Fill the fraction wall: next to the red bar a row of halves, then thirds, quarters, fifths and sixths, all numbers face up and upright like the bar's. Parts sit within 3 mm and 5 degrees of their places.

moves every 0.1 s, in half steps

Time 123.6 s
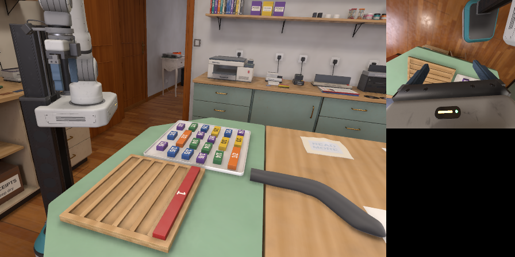C522 R408542427500600499489501599110e381448510

hold
B504500495
B514500483
B526499465
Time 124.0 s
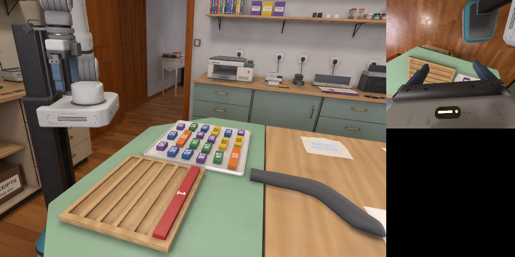C522 R409541427500600499490501600110e384448509

B536499449
R500500500 B540499440
B537499437
R497500499 B529499442
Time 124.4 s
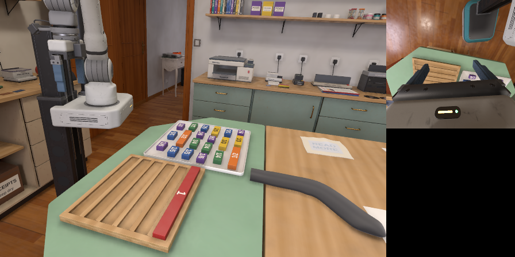C522 R413541423500600499500501600110e397448508

B517499459
hold
R498500501
hold
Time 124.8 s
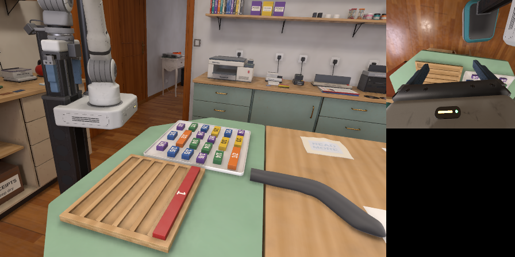C522 R410542422500600499507501600110e400448507

R504500500
hold
hold
hold
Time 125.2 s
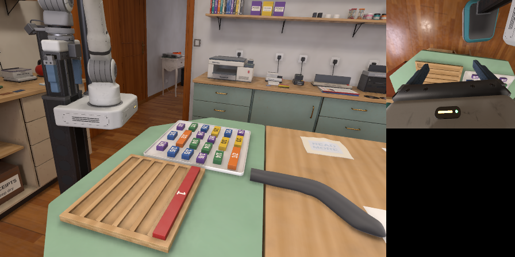C522 R411542422500600499507501600110e400448507

hold
R503502503500498500460 B500500500
R518512512500492500460
R537524526500484500460
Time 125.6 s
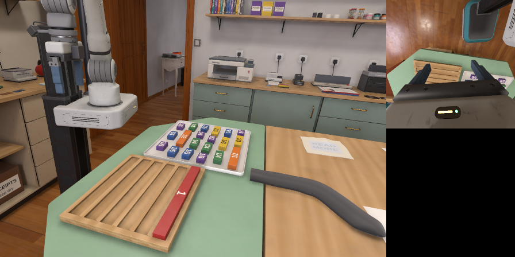C522 R412543423500600499504501600101e400448508

R557536539500474500460
R573546550500466500460
R581552555500462500461
R581552555502462499500
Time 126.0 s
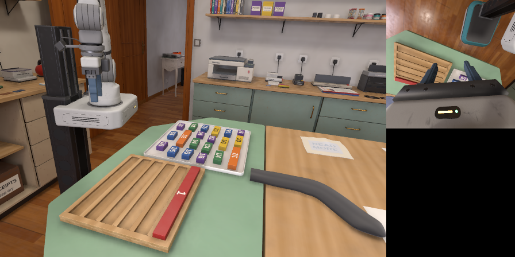C522 R429554434500600499478501597061e403447510

R580552556502462499500
R579552554500462500500
R581552555499462498500
R581552555501464497500
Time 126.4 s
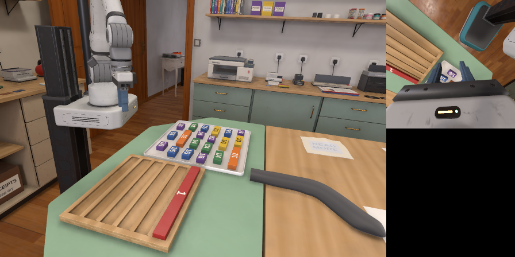C522 R446565446500600499451500587044e409448509

R580552556502464499500
R581554553502462499500
R581554555502462499500
R581552555500462500500
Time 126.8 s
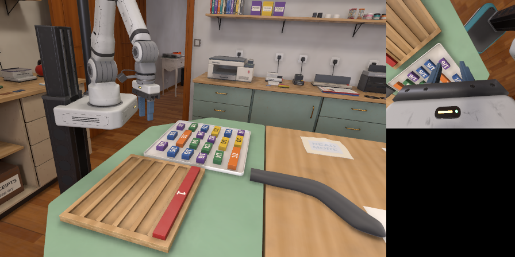C522 R461575456499600500432499573044e419451505

R581552553499462498500
R581552553501462497500
R581552553502464499500
R581552553502464499500
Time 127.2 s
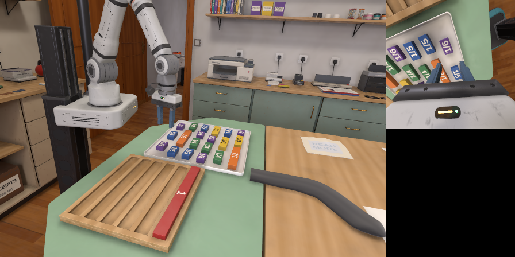C522 R478586468499600500414499551044e432455503

R581552553499464498500
R576550548499464498500
R560538540502472499500
R541528526502482499500
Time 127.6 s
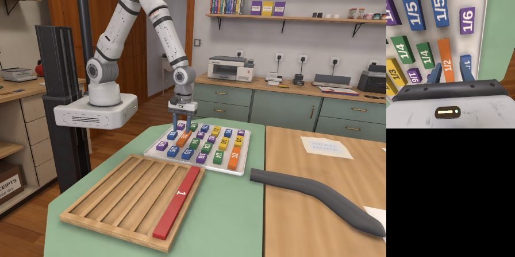C522 R494597479499600500404499529044e447462504

R521518513501490497500
R506514504
R500506500
hold
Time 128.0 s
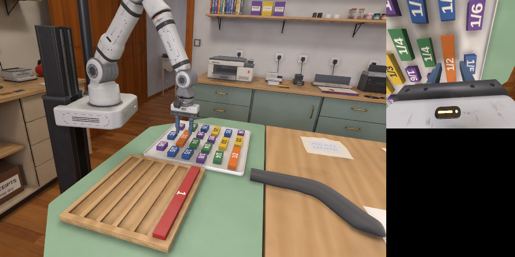C522 R497600480500600500403500524044e450464504

hold
R502508504
R505516507500502500500
R504520505
R503518501
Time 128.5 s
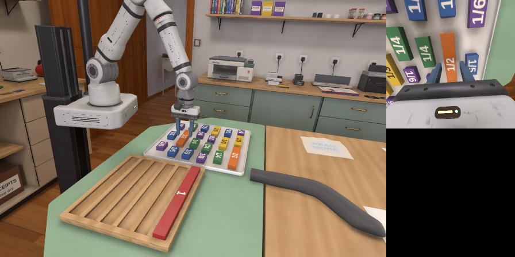C522 R497602481500600500403500525044e452466503

R500514500
R500512500
R500508500
R500504500
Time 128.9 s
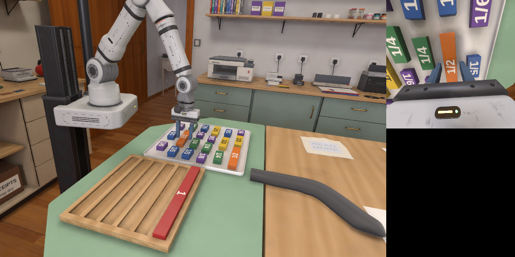C522 R497605481500600500403500525044e454467502

hold
hold
R500498500500500500479
hold
hold
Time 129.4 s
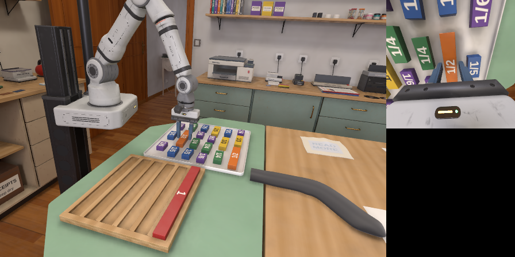C522 R497605481500600500403500525040e454467502

hold
hold
hold
R500496500
R500476500
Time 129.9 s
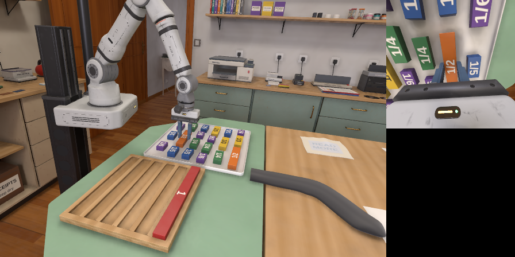C522 R497605481500600500403500525029e453467502

R498454496500500500490
R496452476
R497464451
R496478424
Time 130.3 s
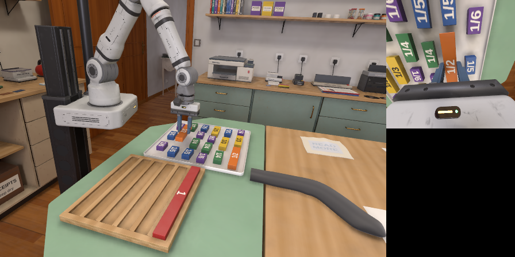C522 R497597478500600500403500525029e448464502

R494484403500502500500
R492490393
R492496393498502501500
R493500395
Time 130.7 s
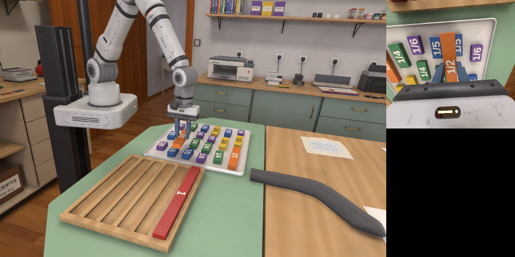C522 R496594457500600501403500526029e446467492

R495500394
R494500392499502498500
R492500393
R493500395
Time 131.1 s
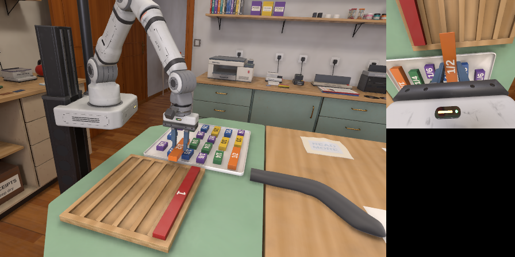C522 R494594434500600501404500527029e445473480

R493500395498502501500
R493500395
R493502401
R496502422
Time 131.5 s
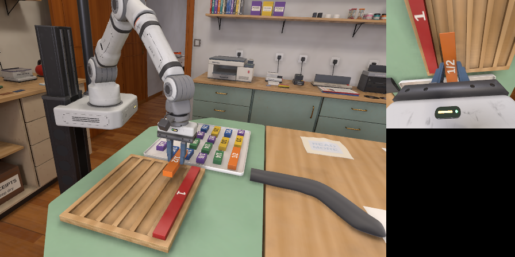C522 R493594409500600500404500528029e445483469

R497502445500502500500
R499506472
R499510492
hold
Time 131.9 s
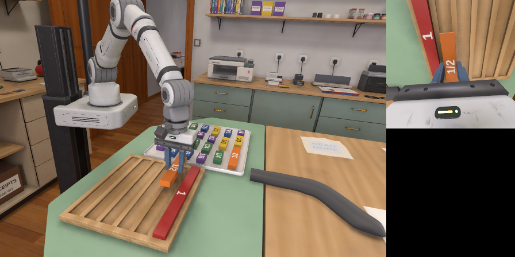C522 R492595401500600500404500529029e445488464

R501502502
hold
hold
R503506501
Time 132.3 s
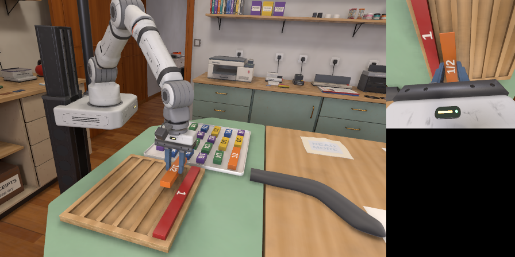C522 R492596402500600500404500529029e445488464

R505514502
R504518500
R502518499
R500518500
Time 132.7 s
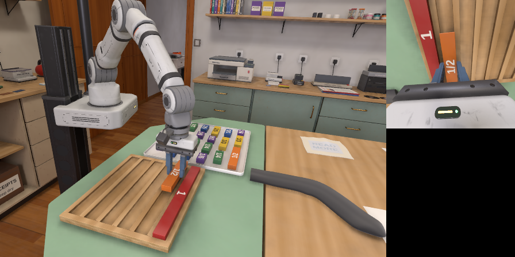C522 R493600402500600500404500529029e447490464

R501520502
R502516504
R502510504
hold
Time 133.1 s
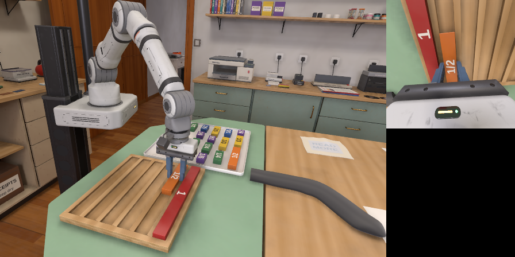C522 R493603402500600500404500529029e447491463

hold
R499502503500500500510
R499502503500500500505
hold
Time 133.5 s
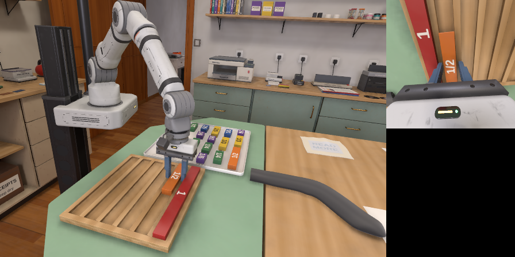C522 R493603403500600500404500529039e447491463

hold
hold
hold
hold
hold
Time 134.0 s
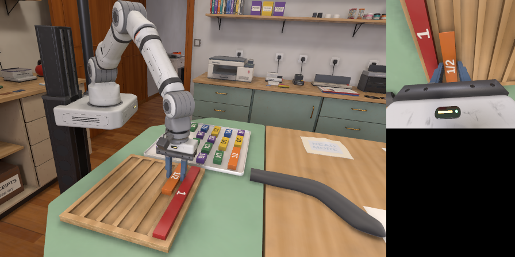C522 R493603403500600500404500529034e447491463

R500488500
R500470500
R509462507
R526470522
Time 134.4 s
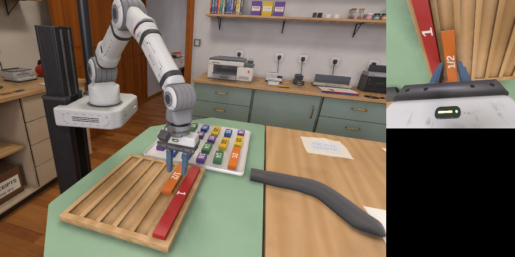C522 R494598403500600500404500529034e447489464

R550480538
R568486554
R577492561
R581496564
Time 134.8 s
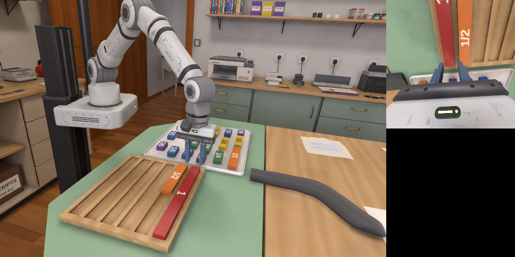C522 R509595415500600500404500529034e453488471

R581500564
R581500564
R581500564
R581502564
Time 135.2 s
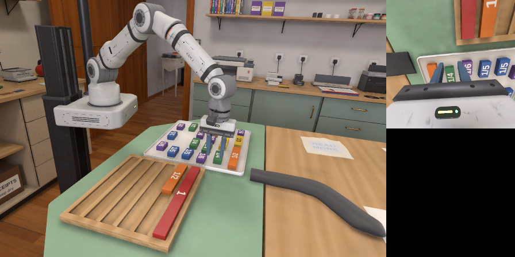C522 R527595429500600500404500529034e462490478

R581504564
R580508562
R568512554
R551516539
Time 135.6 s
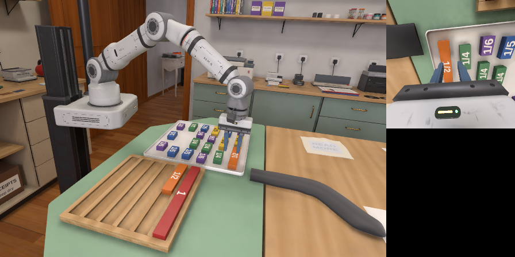C522 R542597441500600500404500529034e471496484

R530516524
R513514510
R503510501
hold
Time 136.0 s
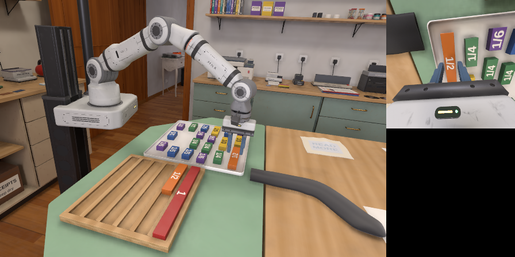C522 R545600443500600500404500529034e474500485

hold
R498500501
hold
R501502502500500500510
R503508501
R503514501
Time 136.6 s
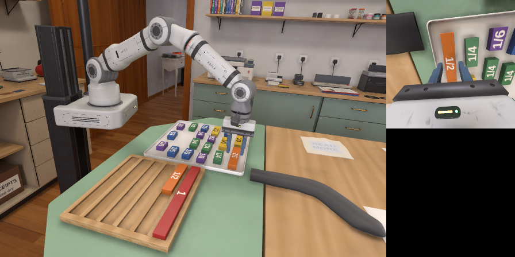C522 R545600443500600500404500529039e474500485

R500516500
R500516500
R498516501
R500512500
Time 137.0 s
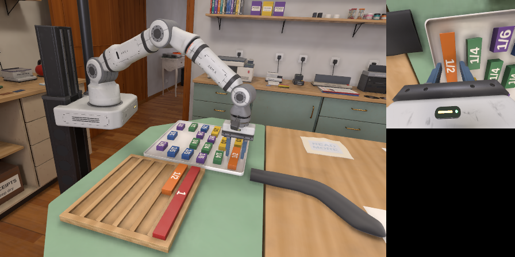C522 R545604443500600500404500529044e475502484

hold
hold
hold
hold
R500500500500500500479
